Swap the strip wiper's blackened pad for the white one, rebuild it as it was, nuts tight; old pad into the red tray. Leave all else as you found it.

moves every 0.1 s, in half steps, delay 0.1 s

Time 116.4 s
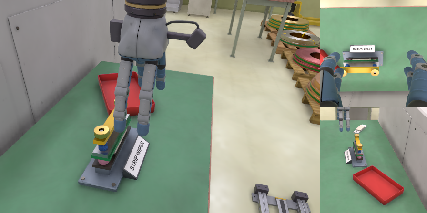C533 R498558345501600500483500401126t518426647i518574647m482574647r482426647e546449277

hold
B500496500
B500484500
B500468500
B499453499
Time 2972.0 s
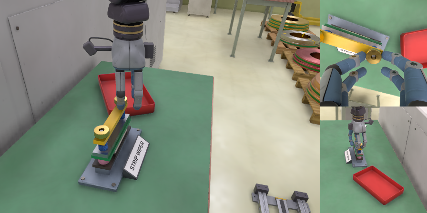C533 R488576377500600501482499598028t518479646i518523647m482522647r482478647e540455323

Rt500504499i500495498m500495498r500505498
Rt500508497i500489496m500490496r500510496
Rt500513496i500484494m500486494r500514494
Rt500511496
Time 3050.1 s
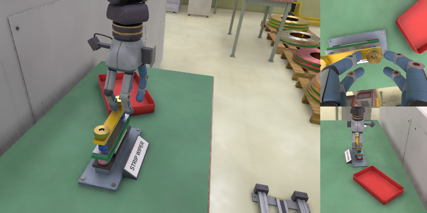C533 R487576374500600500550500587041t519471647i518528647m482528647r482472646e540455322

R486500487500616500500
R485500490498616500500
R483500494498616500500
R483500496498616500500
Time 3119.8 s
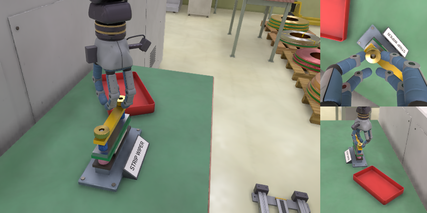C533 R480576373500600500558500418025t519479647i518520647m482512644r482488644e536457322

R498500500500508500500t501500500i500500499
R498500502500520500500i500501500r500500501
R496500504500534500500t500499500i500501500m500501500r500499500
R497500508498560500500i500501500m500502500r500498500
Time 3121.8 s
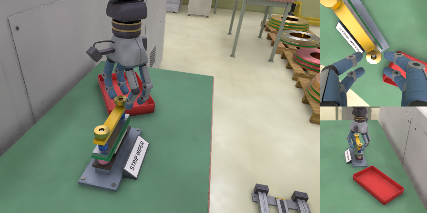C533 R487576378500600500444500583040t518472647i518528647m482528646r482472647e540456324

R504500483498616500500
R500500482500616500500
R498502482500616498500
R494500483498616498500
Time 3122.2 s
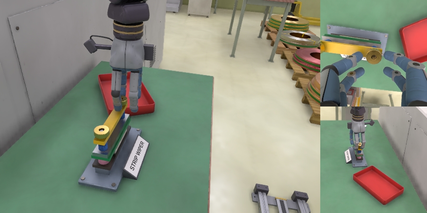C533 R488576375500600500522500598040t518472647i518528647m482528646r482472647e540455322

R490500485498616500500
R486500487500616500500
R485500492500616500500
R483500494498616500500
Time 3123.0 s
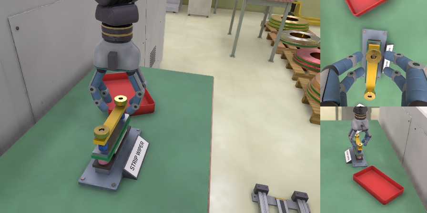C533 R482576372500600500596500473040t518472647i518528647m482528646r482472647e537456321

R494500503498548500500
R498500500
hold
hold
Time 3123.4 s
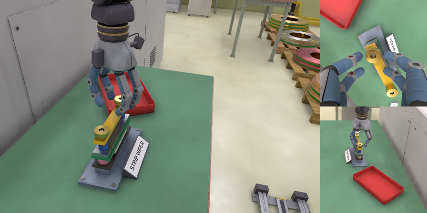C533 R481576372500600500583500445040t518472647i518528647m482528646r482472647e537456322

Rt500504500i500496500m500497500r500504500
Rt500506500i500495500m500493500r500505500
Ri500495500m500494500r500505500
Rt500506500i500495500m500495500r500505500
Rt500505500i500495500m500495500r500505500
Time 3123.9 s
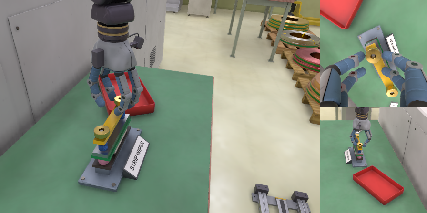C533 R481576372500600500583500445030t518477647i518523647m482523646r482477647e537456322

Rt500502499i500498499m500498499r500502499
Rt500505498i500492498m500493498r500507498
Rt500510496i500486495m500488496r500512495
Rt500512496i500484494m500486495r500514495
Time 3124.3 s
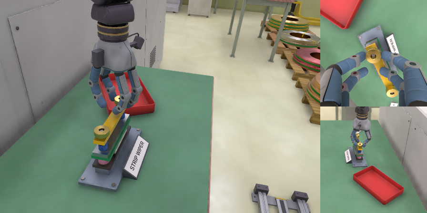C533 R481576372500600500583500445027t518479647i518522647m482519646r482481646e537456322

R500500500
R500500500500496500500t500513496i500483494m500493498r500507498
R502500498500486500500m500497499
R504500498502470500500
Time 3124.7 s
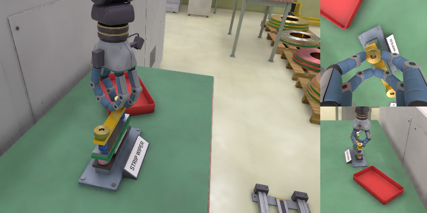C533 R481576372500600500584500446024t518480646i518520646m482507642r482493642e537456322

R508500497502450500500t500511496i500484495m500498500r500502500
R512500497500426500500i500486495m500500501r500501500
R516498498500402500500t500509497i500487496m500501500r500499500
R518498500502388500500t499508498i500489497m500502501r500498501
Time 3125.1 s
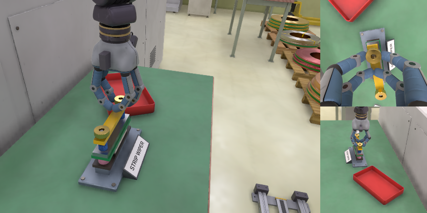C533 R483576371500600500599500484024t519480647i518521646m482507643r482493643e538455321

R518500502502382500500t499508498i500490497m500503501r500497501
R515500508500380500500t499507498r500497501
R514500513500380500500i500491498m500503501r500497501
R512500515502382500500t500505498i500492498m500503501r500497501
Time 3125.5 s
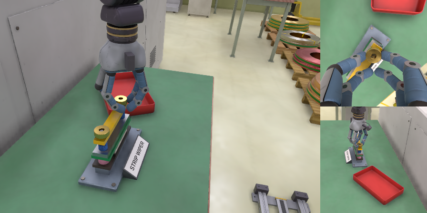C533 R486576372500600500579500562025t519480647i518521646m482510644r482490643e540455321

R510500515502382500500m500503501r500497501
R506500515500382500500i501493498m500503501r500497501
R502500518500380500500t499504499i501493498r500497501
R500500516500380500500t499506498i501491497m500499500r500501500
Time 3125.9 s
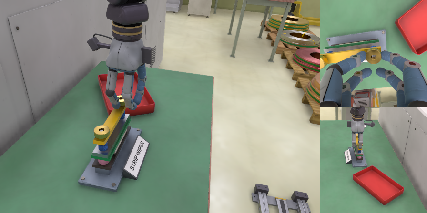C533 R487576375500600500509500600025t519480647i518521647m482513645r482487644e540455323

R498500516502382500500t499508497i501488496m500496498r500504498
R490500515502382502500t500505499i501492498m500500499r500501500
R487498514500380500500t500506498i501490497m500500499r500501500
R487500512500380500500t500504498i501493498m500503501r500497501
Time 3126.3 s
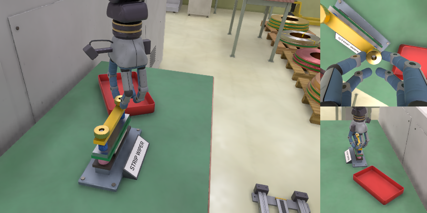C533 R486576379500600500432499574025t519480647i518521647m482511644r482489644e539457325

R485500508502382500500t499505498i501493498
R485498506502382502500t499506498i501493498m500501501r500499500
R482500500500382500500i501492498
R482500500500382500500i501491497m500498499r500502499
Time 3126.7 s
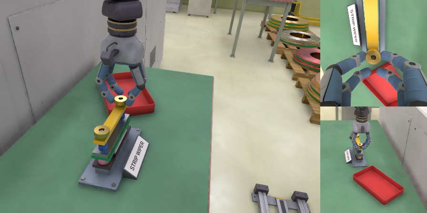C533 R484576380500600500401500510025t519480646i518521646m482513644r482487645e537458325

R481500496502382500500t500508498i501490497m500496499r500503499
R485500490502380502500t500506498i501492498m500499500r500501500
R484500488502380502500t499508498i501491498m500499500r500501500
R490500483500382500500t499506498i501493498m500502500r500499500
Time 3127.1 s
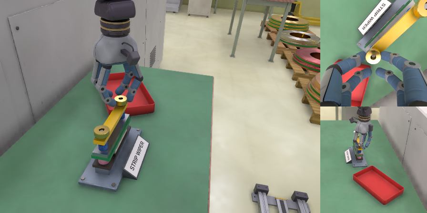C533 R480576379500600500432500426025t519479647i518520646m482511644r482489644e536458325

R492498483500382500500t499507498i501492498m500501500
R496500482500382500500t499508498i502492498m500499500r500501500
R500500482502382502500t500510497i502490497m500498499r500502499
R500500484502394502500t499511496i502488496m500496498r500504498
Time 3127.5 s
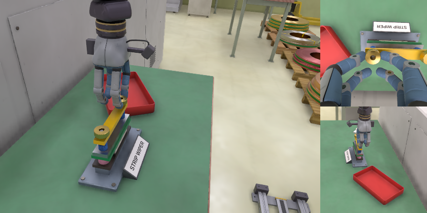C533 R479576376500600500508500400025t519479647i518520647m482512644r482488644e535458323

R505500487500414500500t500506498i502494498m500502501r500498501
R501500492500444500500t499507498i502493498m500502501r500498501
R501500494500474500500i502491497m500502501r500498501
Rt499506498i502493498m500502501r500498501
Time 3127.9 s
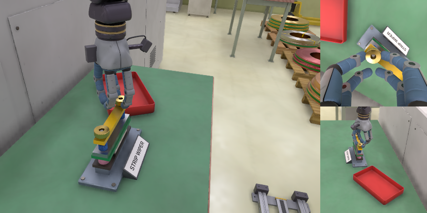C533 R479576373500600500557500418025t519479647i518520647m482512644r482488644e536457322

R500500500i502494498
Rt500507498i502493498m500501500r500499500
R500500500500504500500t500504499i501496499m500499500r500501500
R500500500500508500500t501500500i500499500
R498500502500520500500t500499500i500501500m500500499r500500499
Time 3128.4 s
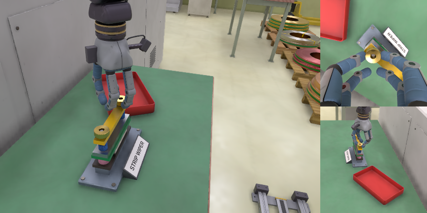C533 R480576373500600500556500417025t519479647i518520647m482513644r482488644e536457322

R496500504500534500500t500499500m500501500r500499500
R497500508500560500500i500501500m500502500r500498500
R498500514498588500500t500499500i500501500
R500500518498610500500t500495500i500505500m500506501r500494501
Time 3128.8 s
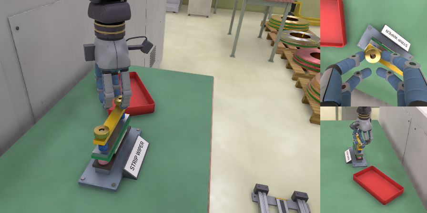C533 R479576374500600500528500404029t519477647i518522647m482513644r482487644e535457323

R502500518498616500500t500493499i500507500m500512501r500488501
R504500516500618500500t500495499m500512502r500488502
R508502515500618498500t500499500i500503500m500510502r500490502
R512500515498618498500t500501500
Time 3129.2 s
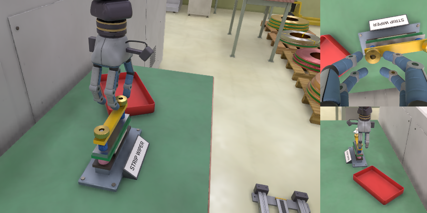C533 R479576378500600500459500409040t519471647i518527647m482522645r482478645e535458325

R514500513498618500500
R515500508500618500500
R517500504500618500500r500499500
R518500500500618500500
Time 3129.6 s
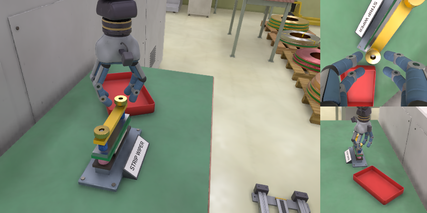C533 R482576380500600500402500478040t519472647i518528647m482527647r482473647e537458326

R518500498498618500500
R515500494498618500500
R515500492498618500500
R513500486500618500500
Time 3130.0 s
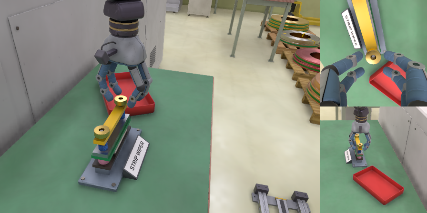C533 R486576379500600500418500557040t519472647i518528647m482527647r482472647e539457325

R510500485500618500500
R506500485498594498500
R503500494498550500500
hold
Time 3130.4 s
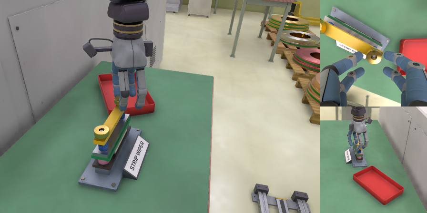C533 R488576377500600500472500596040t519472647i518528647m482527647r482472647e540455323

hold
hold
Rt500504500i500496500m500496500r500504500
Rt500505500i500495500m500494500r500505500
Rt500505500i500495500r500505500
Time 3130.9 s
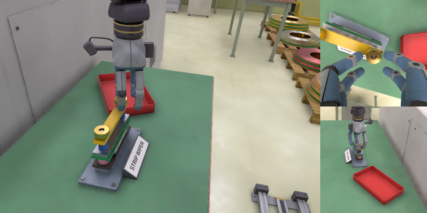C533 R488576377499600500478500598037t519474647i518527647m482526647r482474647e540455323

Rt500505500i500495500m500494500r500505500
Rt500505500i500495500m500495500r500505500
Rt500502499i500496499m500496499r500503499
Rt500505498i500491497m500492497r500508497
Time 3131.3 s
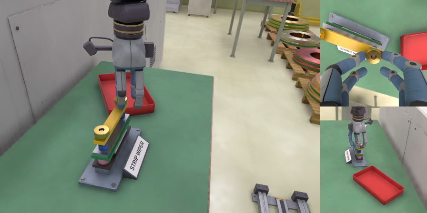C533 R488576377499600500478500597027t519479647i518522647m482520647r482479647e540455323

Rt500509496i500485494m500487494r500513495
Rt500511496i500483494m500486494r500514495
Rt500512496i500482494m500489496r500511496
R500500500500494500500r500506498
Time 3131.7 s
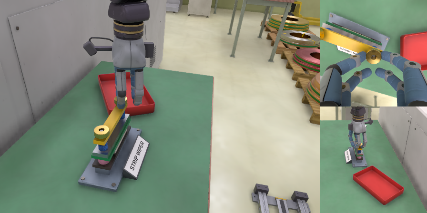C533 R488576377499600500478500598024t519480646i518521646m482507641r482492642e540455323

R500500502500486500500m500497500
R498500504500470500500r500503499
R497500506500450500500
R495500509502428500500
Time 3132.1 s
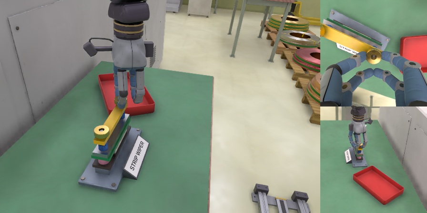C533 R487576377500600500464500593024t519481646i518521646m482506642r482493642e540456324

R493500513502408500500t499509497i500484495m500499500r500502500
R489500513502396500500i500486495m500500499r500501500
R487500510500392500500t499508498i500487496m500501500r500500501
R485498506500392500500i500488496m500501500r500499500
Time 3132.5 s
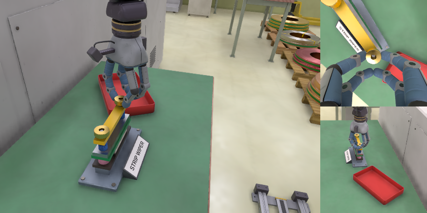C533 R486576379500600500415500553024t519480646i518520646m482506642r482492643e538457325

R485498506502392500500t499507498m500501501
R484500500502392500500i501489497m500502501r500499500
R484500500502392502500i501491497m500503501r500498500
R484500500500392502500t499506498i501492498m500503501r500497501
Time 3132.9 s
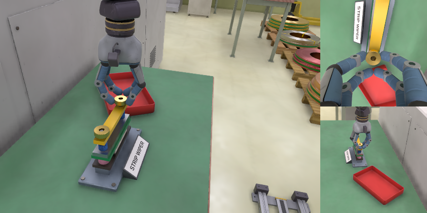C533 R483576380500600500402500481024t519480647i518520646m482508643r482491643e537458326

R485500494500392500500t499505498i501493498m500504501r500496501
R485500492502392500500t499507498i501492498m500501501r500499501
R488500485502392500500i501490497m500499500r500501500
R492498485502394502500t499510497i501487496m500495499r500504499
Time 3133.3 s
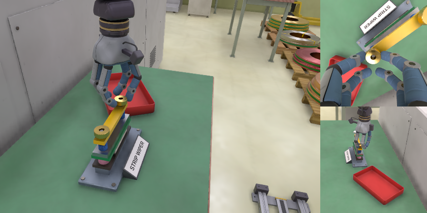C533 R480576378500600500441500419025t519479647i518520646m482511644r482488644e535458325

R492500485500394502500t499512496i501487496m500494498r500506498
R498500484500392500500t499509497i501490497m500498499r500501499
R498500484500392500500i501491497m500501500r500499500
R502500484502402500500t500507498i501492498m500503501r500497501
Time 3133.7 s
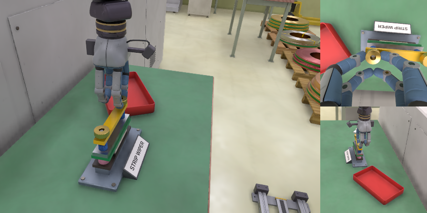C533 R479576376500600500502500400024t519479647i518520646m482507643r482492643e535458324

R505500487500420500500t500506498i501493498m500504501r500496501
R503500492500446500500i501493498
R502500496i501493498
Rt499508497i501491497m500499500r500501500
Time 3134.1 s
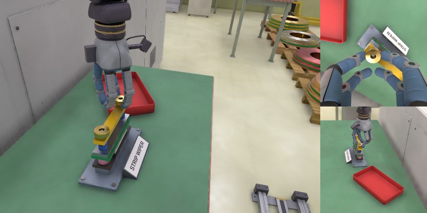C533 R479576373500600500555500417025t519479647i518520647m482510644r482488644e536457322

R500500500500500500500t499510496i501488496m500496498r500504498
Rt499511496i501487496m500494498r500506498
R500500500500502500500t500506498i501494498m500498499r500502499
R500498500500508500500t500499500i500500501m500503501r500497501
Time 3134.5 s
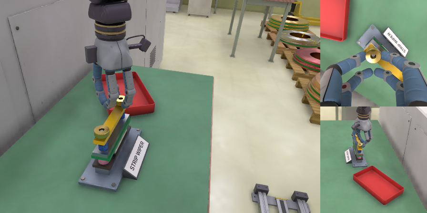C533 R479576373500600500557500418024t518480646i518520646m482507642r482492642e536457322

R498500502500520500500i500501500
R498500504500534500500t500499500i500501500m500505501r500495501
R497500508500560500500t500499500i500501500
R498500514500588500500i500501500m500503501r500497501
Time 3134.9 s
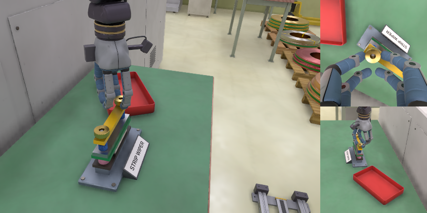C533 R479576374500600500536500407029t518477647i518522647m482511644r482487643e536457323

R498500516498608500500t500496500i500505500m500506501r500494501
R500500518498614500500t500493500i500507500m500513502r500489502
R504500518500616500500t500495500m500513502r500488502
R508502515500616500500t500498500i500503500m500511502
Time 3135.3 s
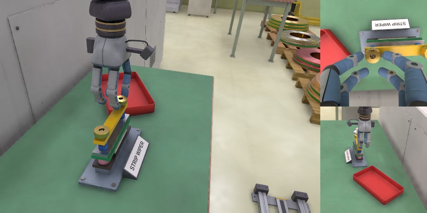C533 R479576377500600500470500405038t518472647i518526647m482519645r482480645e535458324

R512500513498616500500r500494501
R513500511498616500500
R517500508498616498500
R517500506500616498500m500501500
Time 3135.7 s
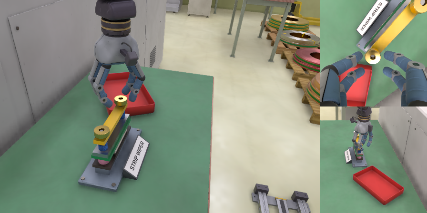C533 R482576380500600500406500466041t518471647i518528647m482527647r482473646e536458326

R518500502500616500500
R518500498500616500500
R517500494498616500500
R513502492498616500500
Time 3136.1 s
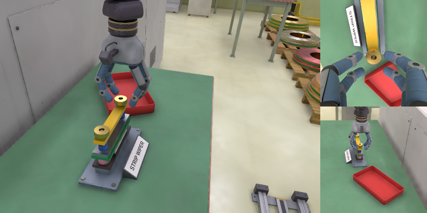C533 R485576380500600500407500536041t518471647i518528647m482528647r482472646e538457325

R513500488500616500500
R511500487500616500500
R508500483498616500500
R504500483498616500500
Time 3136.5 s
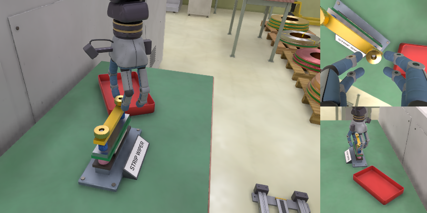C533 R487576377500600500462500592041t518471647i518528647m482528647r482472646e540456324

R500500482498616498500
R496500482500616498500
R494500485500616500500
R490500485500616500500
